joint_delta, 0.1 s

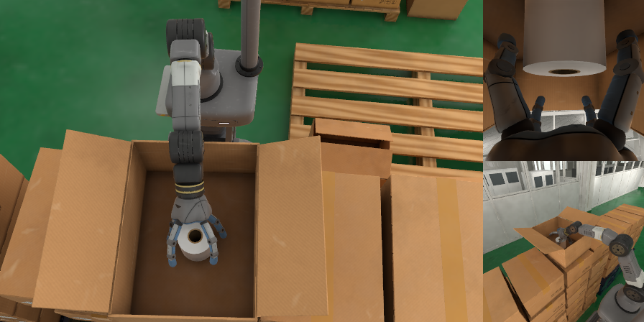R joints -9 24 72 0 34 -45, 606 90 1339, 76 12 -64, 34 76 55, 126, tips 0 -82 117, 87 0 115, 0 58 125, -59 0 125. Torso joints 374. Camera 844 215 2361, -41 -4 -91, -10 99 0

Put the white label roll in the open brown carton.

R501489488500522500500t500503502i501500499m500520495r481500495
